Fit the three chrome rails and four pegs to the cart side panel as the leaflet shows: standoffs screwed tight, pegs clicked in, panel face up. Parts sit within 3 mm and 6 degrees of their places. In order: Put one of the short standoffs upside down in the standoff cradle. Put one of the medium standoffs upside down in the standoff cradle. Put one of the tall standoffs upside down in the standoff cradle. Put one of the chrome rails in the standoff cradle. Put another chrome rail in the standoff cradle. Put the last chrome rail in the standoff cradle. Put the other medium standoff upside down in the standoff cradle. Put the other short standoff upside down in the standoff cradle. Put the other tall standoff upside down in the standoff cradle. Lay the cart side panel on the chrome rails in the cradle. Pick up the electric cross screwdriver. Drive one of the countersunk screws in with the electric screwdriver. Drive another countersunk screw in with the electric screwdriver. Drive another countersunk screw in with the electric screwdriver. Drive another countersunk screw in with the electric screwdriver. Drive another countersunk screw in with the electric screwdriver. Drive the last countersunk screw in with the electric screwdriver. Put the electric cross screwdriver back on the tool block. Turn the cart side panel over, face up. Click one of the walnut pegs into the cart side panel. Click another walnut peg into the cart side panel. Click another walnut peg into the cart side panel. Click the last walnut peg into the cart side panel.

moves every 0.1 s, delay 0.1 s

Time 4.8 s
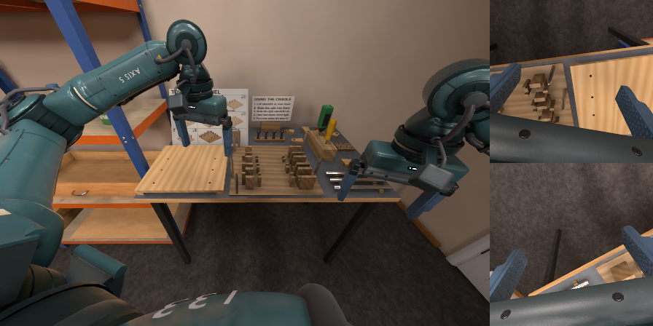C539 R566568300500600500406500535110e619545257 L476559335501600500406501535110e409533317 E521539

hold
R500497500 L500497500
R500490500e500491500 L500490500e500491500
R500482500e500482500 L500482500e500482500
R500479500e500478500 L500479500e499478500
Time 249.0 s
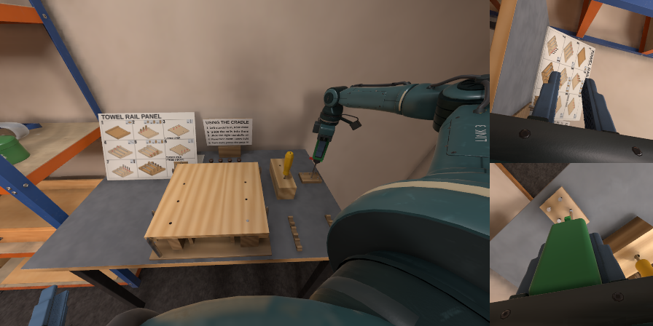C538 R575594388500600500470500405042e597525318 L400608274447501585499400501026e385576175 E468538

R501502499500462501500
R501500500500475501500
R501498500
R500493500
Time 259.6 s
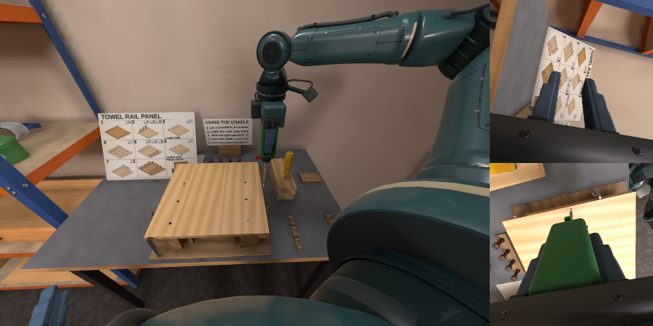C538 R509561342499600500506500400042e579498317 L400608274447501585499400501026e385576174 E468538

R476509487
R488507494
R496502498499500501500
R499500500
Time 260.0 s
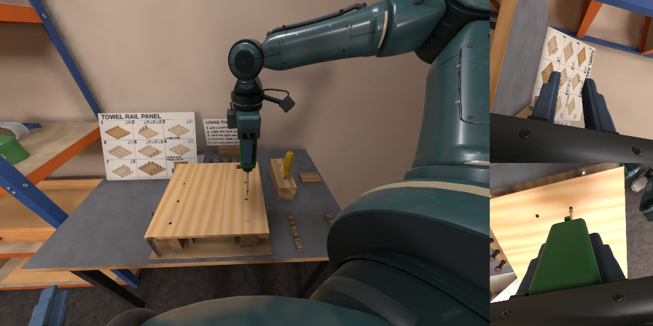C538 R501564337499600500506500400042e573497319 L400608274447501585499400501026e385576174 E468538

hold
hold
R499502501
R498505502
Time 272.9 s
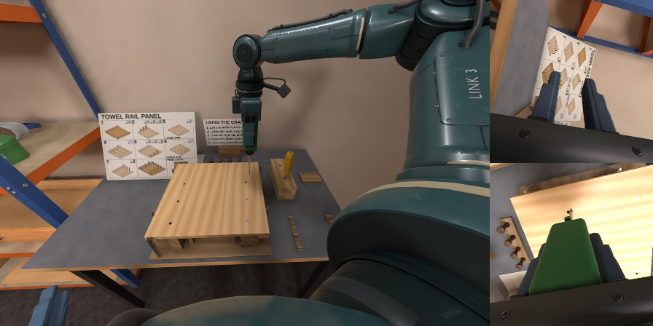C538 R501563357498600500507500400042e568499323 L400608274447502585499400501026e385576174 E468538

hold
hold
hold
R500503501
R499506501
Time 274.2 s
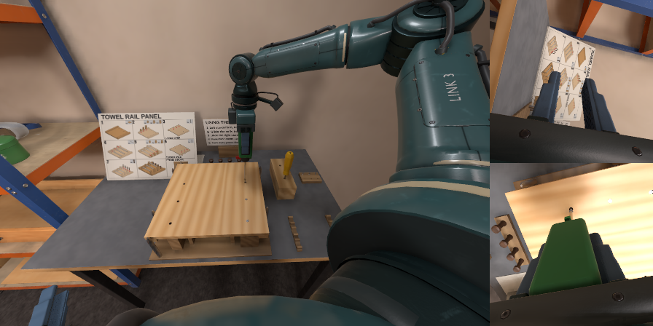C538 R499571358498600500506500400042e566502325 L400608274447501585499400501026e385576174 E468538

R500504500
R500504500
hold
hold
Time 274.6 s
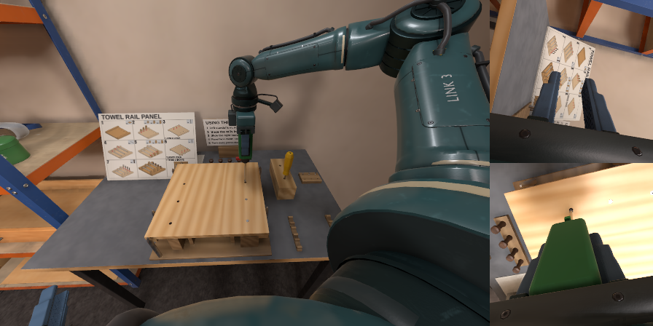C538 R499571358498600500507500400042e566502325 L400608274447501585499400501026e385576175 E468538

R500504500
R500506500
R500508500
R500510500499501501500
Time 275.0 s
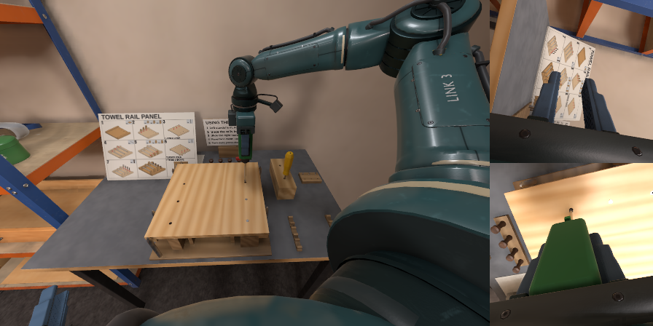C538 R499571358498600500507501400042e566502325 L400608274447501585499400501026e385576175 E468538

hold
R500511500
R500511500
hold
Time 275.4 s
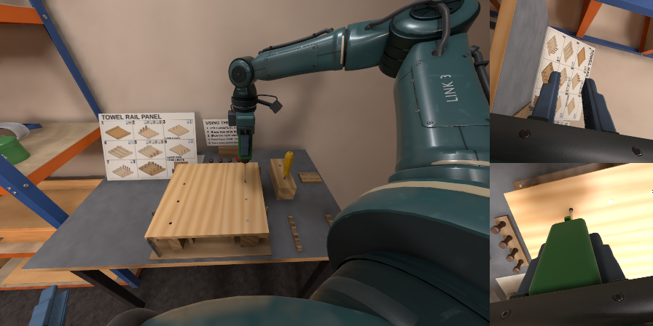C538 R499572358498600500506501400042e566502326 L400608274447501585499400501026e385576175 E468538

hold
R500511500
R500511500
R500511500
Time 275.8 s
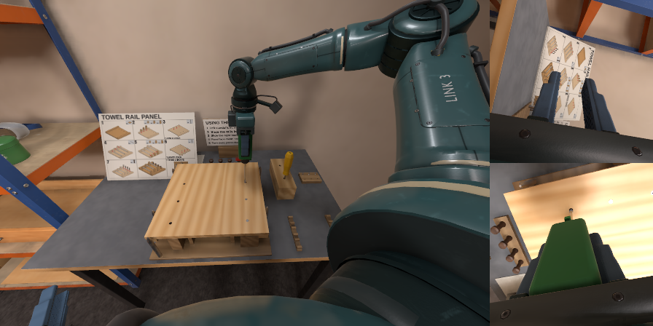C538 R499572358498600500506501400042e566502326 L400608274447501585499400501026e385576175 E468538

hold
R500511500
R500511500
R500511500
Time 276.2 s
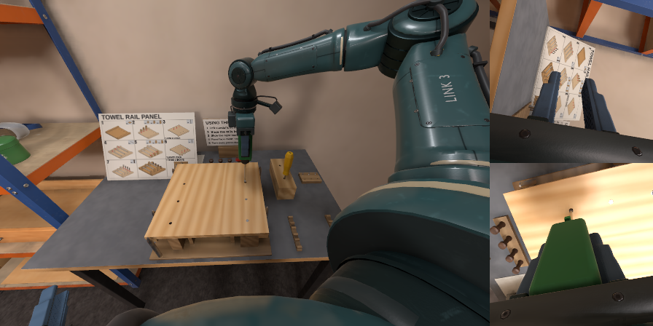C538 R499572358498600500507500400042e566502326 L400608274447501585499400501026e385576175 E468538

R500511500
R500511500
R500511500
R500511500
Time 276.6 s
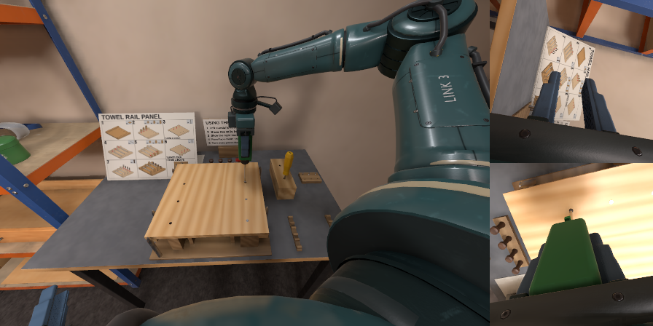C538 R499573358498600500507500400042e566502326 L400608274447501585499400501026e385576175 E468538

R500511500
R500511500
R500512500
hold
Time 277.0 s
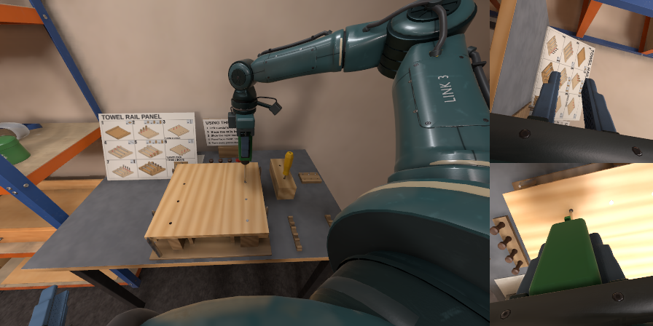C538 R499573358499600500507500400042e566502326 L400608274447501585499400501026e385576175 E468538

hold
hold
hold
R500511500
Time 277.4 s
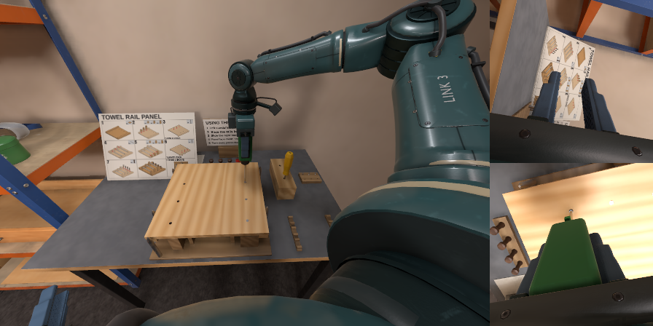C538 R499573358499600500507500400042e565502326 L400608274447501585499400501026e385576175 E468538

R500511500
R500511500
R500511500
R500512500
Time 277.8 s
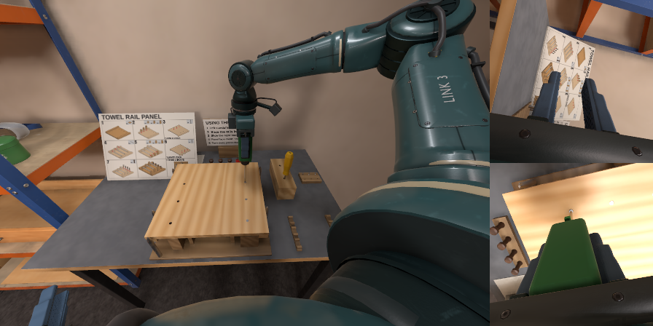C538 R499574358499600500507501400042e565503326 L400608274447501585499400501026e385576175 E468538

hold
hold
hold
hold
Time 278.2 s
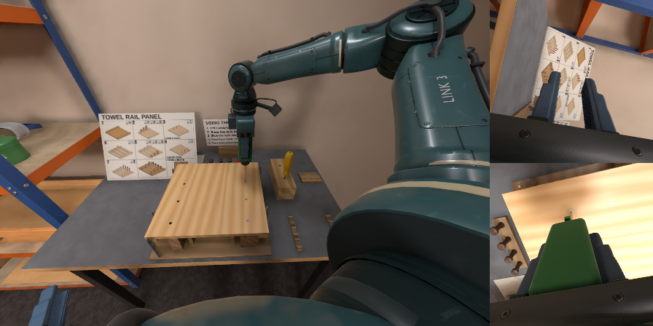C538 R499574358499600500507501400042e565503326 L400608274447501585499400501026e385576175 E468538

hold
R500511500
R500512500
hold
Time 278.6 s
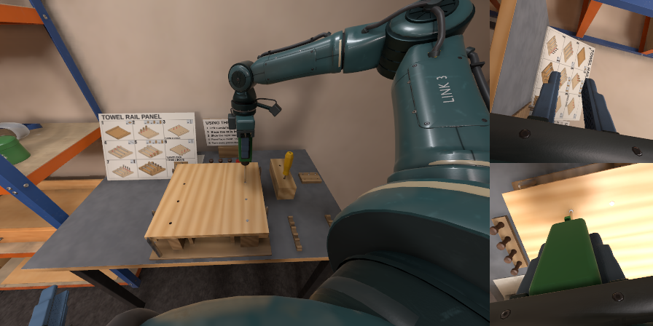C538 R499574358499600501508501400042e565503326 L400608274447501585499400501026e385576175 E468538

hold
hold
R503499504
R507488510
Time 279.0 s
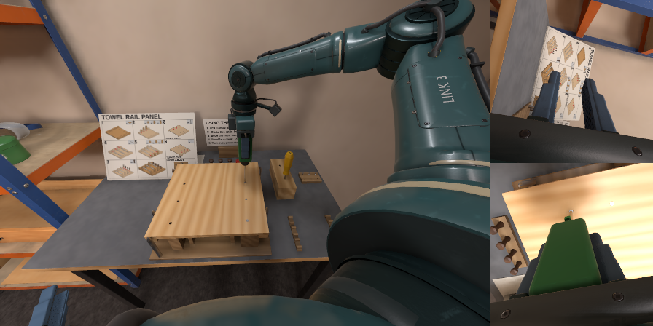C538 R499574358499600500508501400042e566503326 L400608274447501585499400501026e385576175 E468538

R519481523
R530480534
R541487537
R548494536
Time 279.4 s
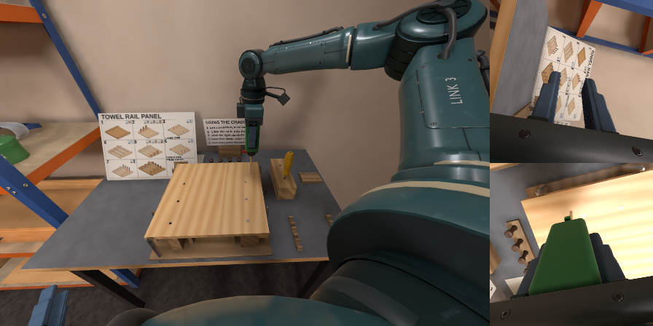C538 R509567368497600499506500400042e572505325 L400608274447501585499400501026e385576174 E468538

R552497533
R553497531500500499500
R553499530
R553500529
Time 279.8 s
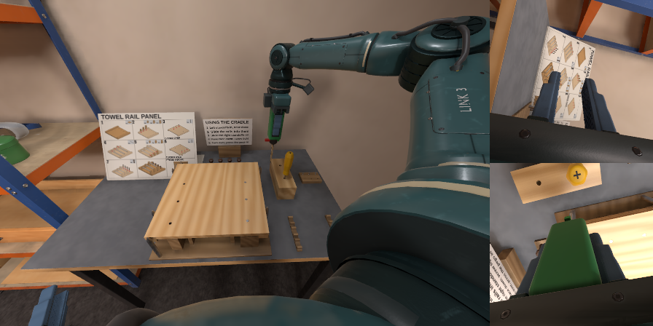C538 R531566382497600499506500400042e579509324 L400608274447501585499400501026e385576174 E468538

R554503528
R554507526
R552517521
R547527514
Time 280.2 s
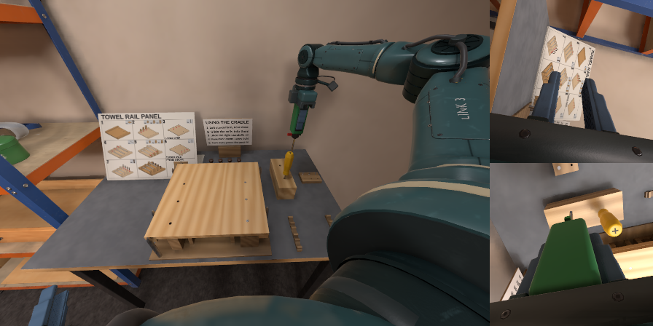C538 R554569394498600499506500400042e583515325 L400608274447501585499400501026e385576174 E468538

R534537504
R521542496
R509536494
R504526496
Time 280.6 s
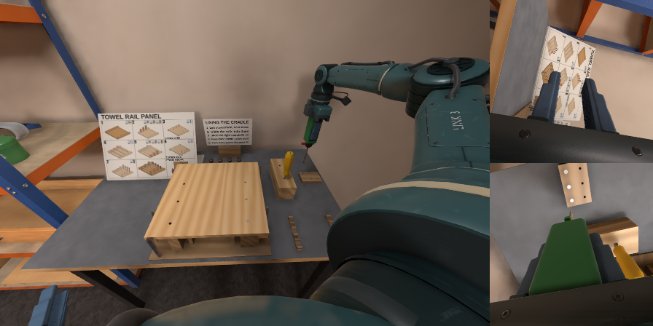C538 R567585395498600500506500400042e588522324 L400608274447501585499400501026e385576174 E468538

R501513498
hold
hold
hold
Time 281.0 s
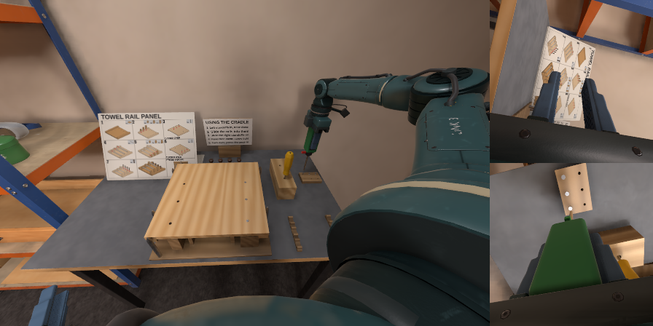C538 R567590395498600500506500400042e589523324 L400608274447501585499400501026e385576174 E468538

R500499500
R500500500500498500500
R500503500499490500500
R501506501499481500500
R501506501500473500500
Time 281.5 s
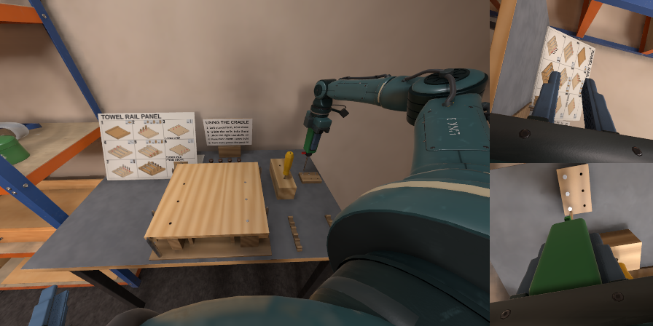C538 R568592395499600499520499402042e588524324 L400608274447501585499400501026e385576174 E468538

R500505500500469501500
R500505499500474501500
R500505499500487500500
R500503500500512499500e497495500
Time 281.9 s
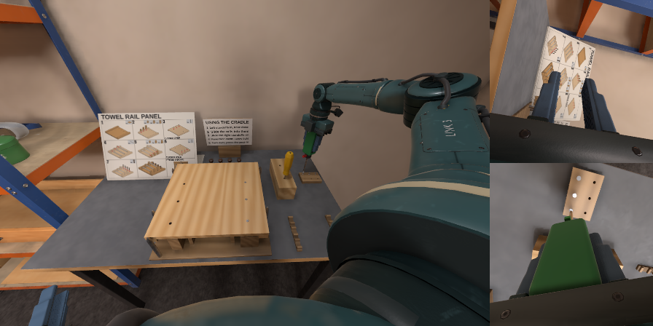C538 R568594395499600499552500414042e588525325 L400608274447501585499400501026e385576174 E468538

R500502500501535499500
R500503500501548499500
R500503499500551500500
R500503499500552500500
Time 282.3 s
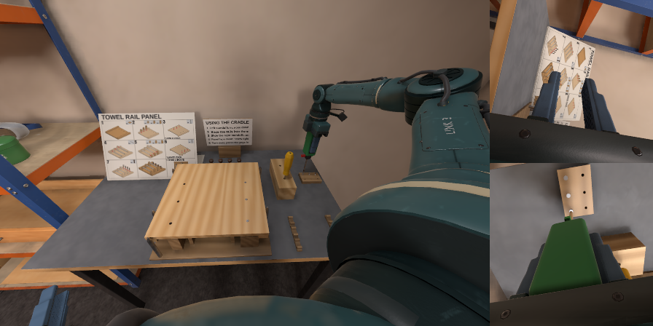C538 R568595395499600500493500400042e588523325 L400608274447501585499400501026e385576175 E468538

R500503499500546500500
R500503500500515500500
R500503500500481500500
R501503500499463501500
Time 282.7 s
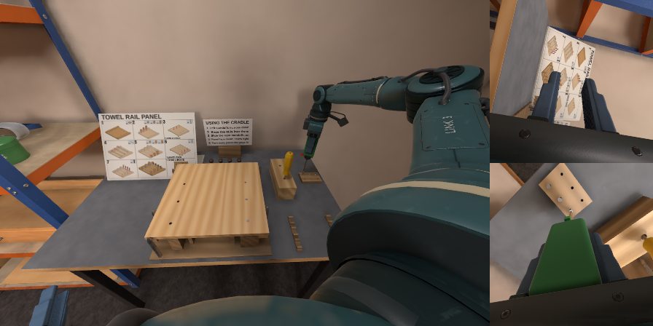C538 R568595395499600500469500405042e588523325 L400608274447501585499400501026e385576175 E468538

R501503500499461501500
R501501500500475500500
R500498500500490500500
R501494500
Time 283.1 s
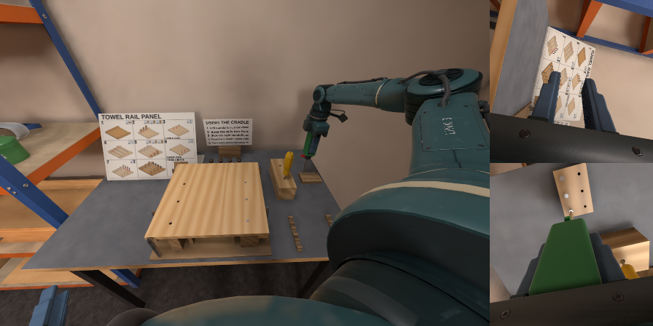C538 R568595395498600499505500400042e588524324 L400608274447501585499400501026e385576174 E468538

R500488500
R500482500
R499480500
R500486500
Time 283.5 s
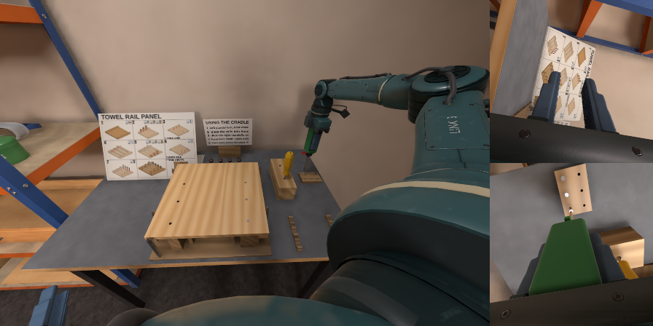C538 R568589395498600499506499400042e588522324 L400608274447501585499400501026e385576174 E468538

hold
hold
R499499500
hold
hold
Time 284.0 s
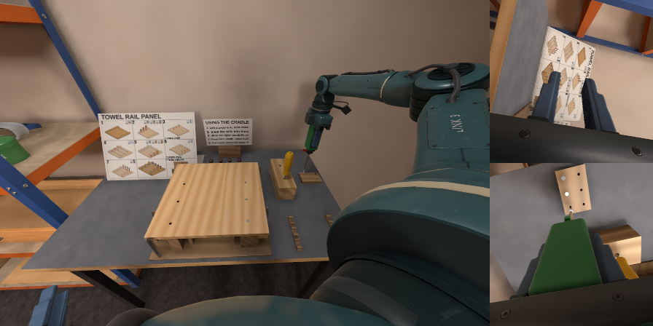C538 R568587395498600499506499400042e588522323 L400608274447501585499400501026e385576174 E468538

hold
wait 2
R499484499
R499470497
R497463491
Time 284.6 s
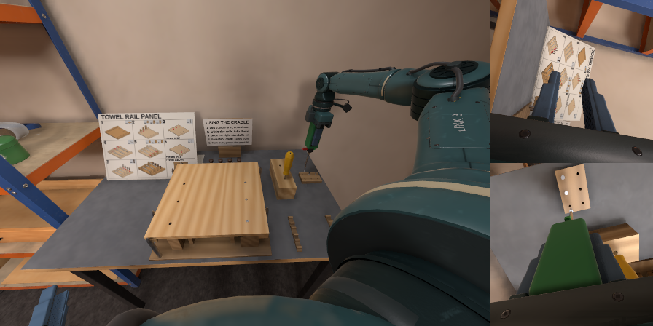C538 R568581394498600499506499400042e589520322 L400608274447501585499400501026e385576174 E468538

R495465481
R492469466e524493478
R489474453
R486478445500500500500
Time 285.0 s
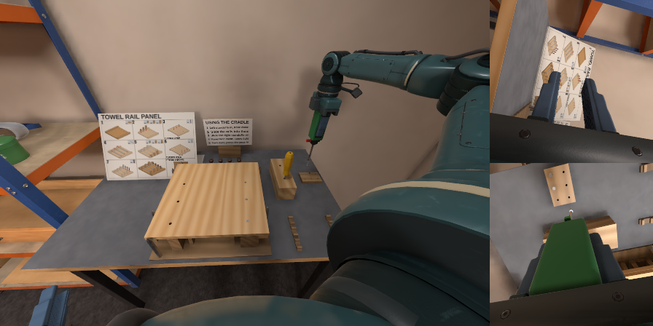C538 R564569381498600500506500400042e598518314 L400608274447501585499400501026e385576174 E468538

R486482444
R488486452
R491489464
R495494480499500500500
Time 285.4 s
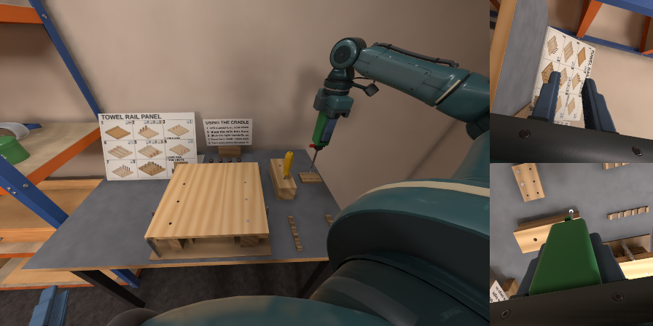C538 R560562361498600500506500400042e608529307 L400608274447501585499400501026e385576174 E468538

hold
R500500499
hold
hold
hold
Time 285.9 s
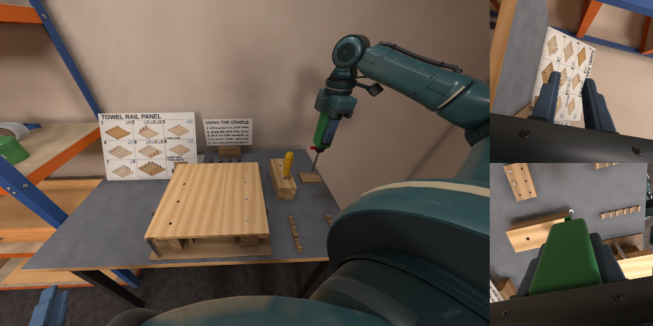C538 R559562359498600499506499400042e608530307 L400608274447501585499400501026e385576174 E468538

hold
R500500499
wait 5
R501499500
hold
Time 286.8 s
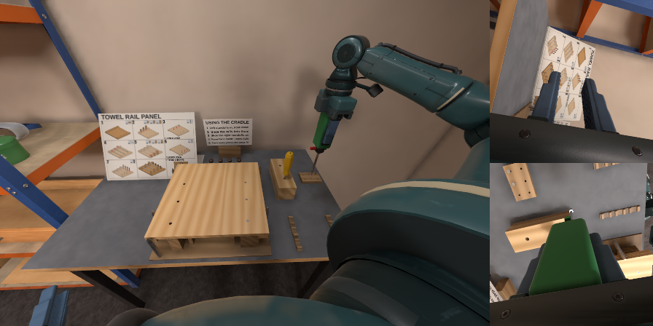C538 R559563359498600499506499400042e609531307 L400608274447501585499400501026e385576174 E468538

R502499499500501500500
hold
R502500499500501500500e501499498
R502500498e502499497
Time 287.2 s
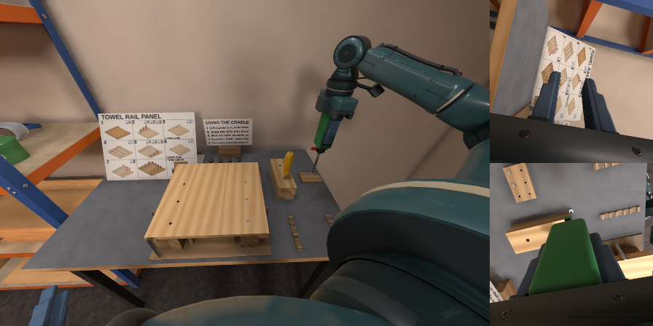C538 R560563359498600499505499400042e609532306 L400608274447501585499400501026e385576174 E468538

R502500498500501500500e502499497
R502500498500502500500e502499497
R502501498e502499497
R502501498500501500500e502499497
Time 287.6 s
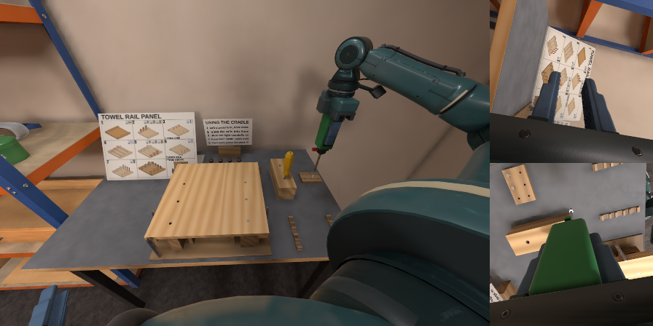C538 R561563358498600499503499400042e610532305 L400608274447501585499400501026e385576174 E468538

R502502497500501500500e501503499
R501503497500502500500e501513501
R501502497e500520504
R501501498e498522506
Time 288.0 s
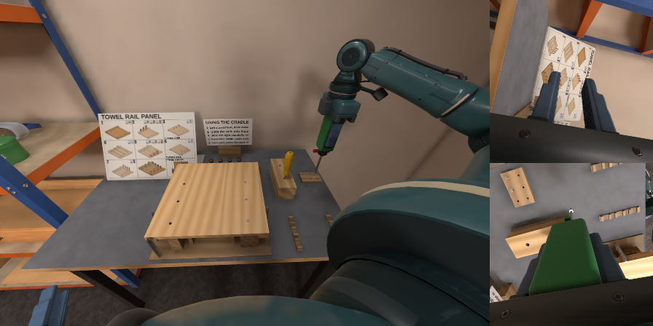C538 R562565357498600499501499400042e610537306 L400608274447501585499400501026e385576174 E468538

R499500499e496520507 Le500500500
R498501499e498507503
R497501499e501497497
R497502498
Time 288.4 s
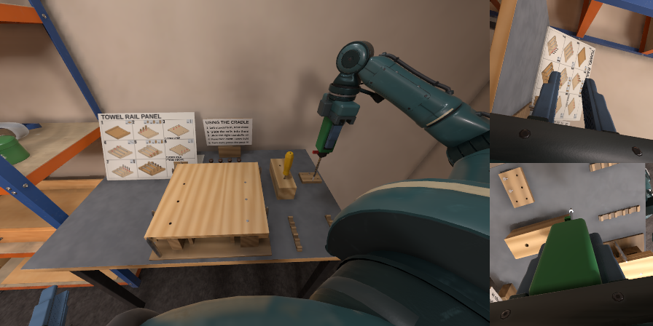C538 R561565357498600499501499400042e609541307 L400608274447501585499400501026e385576174 E468538

R496501498
R496501498e500498498
R495501498e501494499 Le500500500
R494500498501499500500e499498501
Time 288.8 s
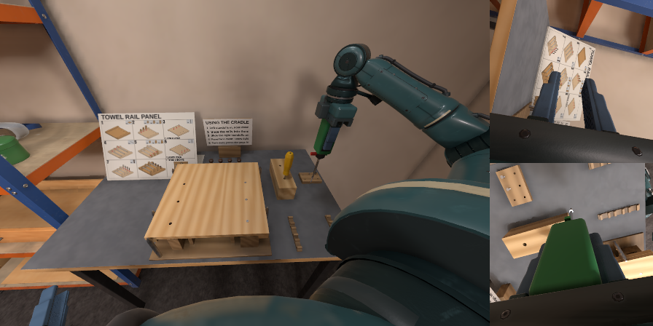C538 R560567356498600499501499400042e609541307 L400608274447501585499400501026e385576174 E468538

R492499499501498500500e497502503 Le500501500
R492500498e497502504
R491498499500499500500e496500505 Le500500500
R491498499500498500500e496500505
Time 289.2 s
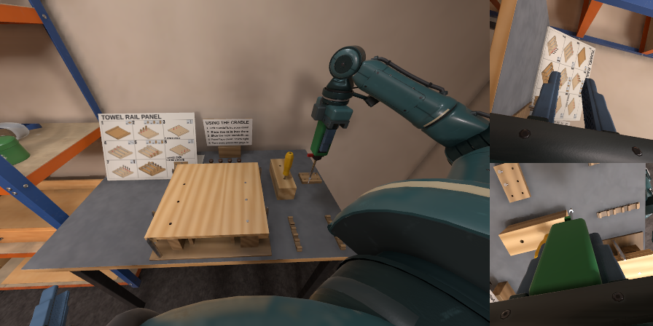C538 R556567355498600500502500400042e608541309 L400608274447501585499400501026e385576174 E468538

R491496499e496498504 Le500501500
R492497499500498500500e496498504
R492495499e496497504 Le500501500
R492495499500498500500e495497504
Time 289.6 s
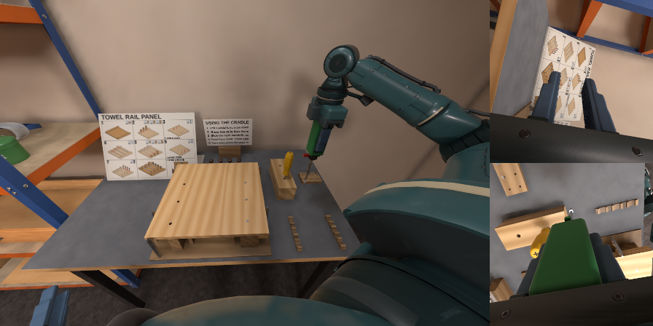C538 R553566355498600500505500400042e606540311 L400608274447501585499400501026e385576174 E468538

R492494499e497495504 Le499500500
R493494499500498500500e497495503
R494493500e497494502
R495493500500499500500e497493501
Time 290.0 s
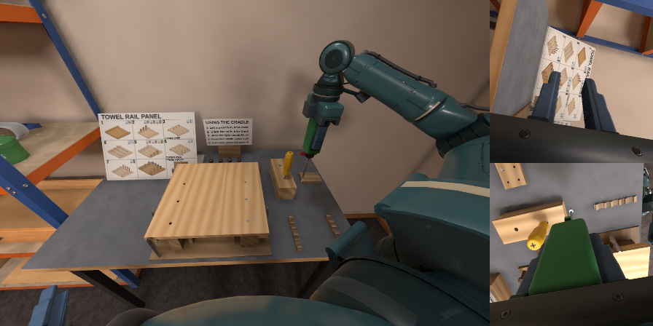C538 R550564355498600500508500400042e605538312 L400608274447501585499400501026e385576174 E468538

R496492499500499501500e498493500
R497492499e498493500
R498493499e498492500
R498493499e499493500
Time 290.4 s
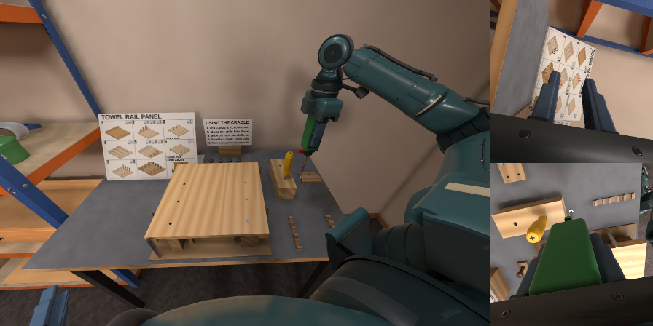C538 R548561355497600500509500400042e605535312 L400608274447501585499400501026e385576174 E468538

R499492499e499494500
R500492499e500494499
R501493499e499492499
R501494499e500495499
